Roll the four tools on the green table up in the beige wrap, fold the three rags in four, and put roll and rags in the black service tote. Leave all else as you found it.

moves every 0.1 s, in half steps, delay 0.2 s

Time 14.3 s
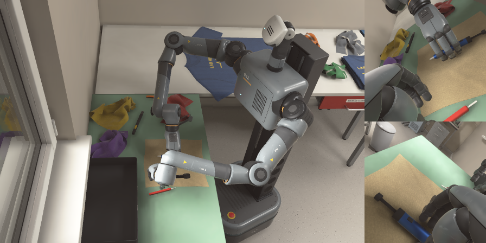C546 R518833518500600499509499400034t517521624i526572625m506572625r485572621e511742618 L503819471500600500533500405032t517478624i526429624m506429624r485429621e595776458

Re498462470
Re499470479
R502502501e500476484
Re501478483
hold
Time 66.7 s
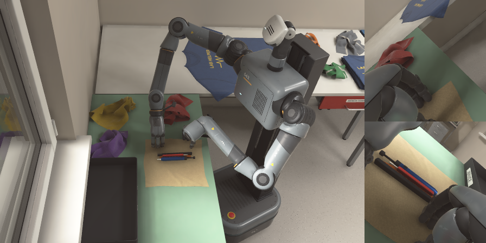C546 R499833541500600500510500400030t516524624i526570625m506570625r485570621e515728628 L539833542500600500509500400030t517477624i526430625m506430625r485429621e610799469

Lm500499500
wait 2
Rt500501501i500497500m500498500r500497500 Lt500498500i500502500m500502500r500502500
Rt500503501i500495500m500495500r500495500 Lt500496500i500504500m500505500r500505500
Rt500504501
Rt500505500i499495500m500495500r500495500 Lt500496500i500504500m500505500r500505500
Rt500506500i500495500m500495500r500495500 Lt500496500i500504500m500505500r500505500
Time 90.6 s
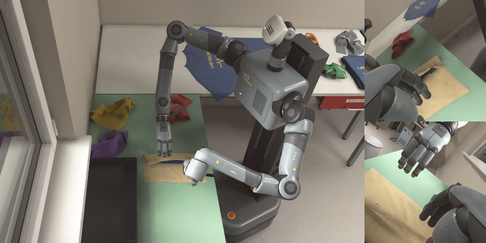C546 R508820517501598482509482402040t517518623i526575625m506575625r485575621e513730622 L538819477500600501509500400041t517482623i526425625m506425624r485425621e623783448

R527504530486500499500 L487508430
R527504530486500499500 L487508430
R527504530486500499500 L488506433
R521504522488500498500 L492504447
R513504516493500499500 L495504465
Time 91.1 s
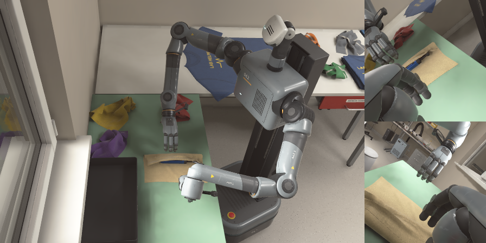C546 R515820525502595470508470405040t517518623i526575625m506575625r485575621e519741638 L534820458500600501509501400041t517482623i526425625m506425624r485425621e619779446

R506502508 L498504483
hold
L500500500
hold
hold
Rt515508501i501511500m500505501r500501500
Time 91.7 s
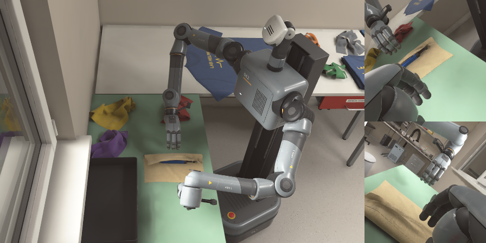C546 R517821528503594466508466406040t517518623i526575625m506575625r485575621e523746645 L533821451500600500509500400041t517482623i526425625m506425624r485425621e616777446

Rt540525494i503532496m500525503r499513501
Rt552546479i506553483m500549497r497537498
Rt538561462i505551477m500563482r495555486
Rt503564456i504536477m500548479r495552476
Rm500529480r497532479
Rt484522485i501507493m500513488
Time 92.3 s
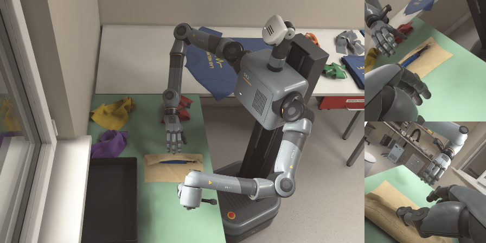C546 R517821528503594466508466406048t572559606i531625612m506622623r482610620e523746645 L533821451500600500509500400041t517482623i526425625m506425624r485425621e616777446

Ri500503497r499506495
Rt517492497
Rt523488497
Rt526484496i500501498r500501499
Rt524482494i500502497r500502498
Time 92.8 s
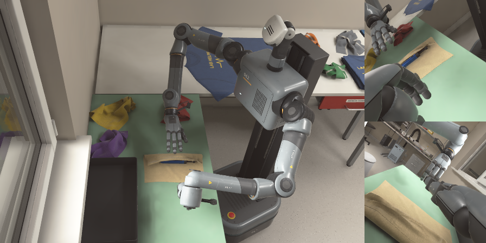C546 R517821528503594466508466406030t562601574i533643597m506652602r478645597e523746645 L533821451500600500509500400041t517482623i526425625m506425624r485425621e616777446

Rt521481493
Rt517483494i500504495r500502498
Rt514484494
Rt511485494
Rt511484494i500500499r500499501
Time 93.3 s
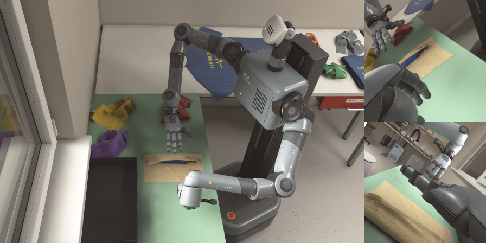C546 R517821528503594466508466406056t599575566i533643597m506653602r478646596e523746645 L533821451500600500509500400041t517482623i526425625m506425624r485425621e616777446

Rt510484493i500499501r500498502
Rt508485493i500498502r500498502
Rt508482492i500498503
Rt507482492
Rt505483492
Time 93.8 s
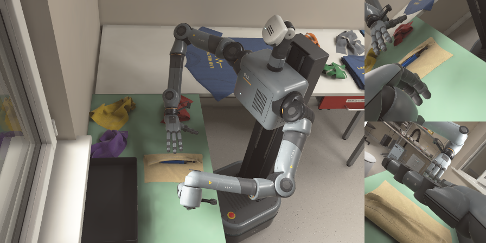C546 R517821528503594466508466406080t616553557i534645594m506653602r478645596e523746645 L533821451500600500509500400041t517482623i526425625m506425624r485425621e616777446

R502506501498500499500t504481491
R502514504t503480490i500500499
R501522508497500500500t502483492
R501528511494500501500t501483492i500500499
R501530511494500501500t499483491
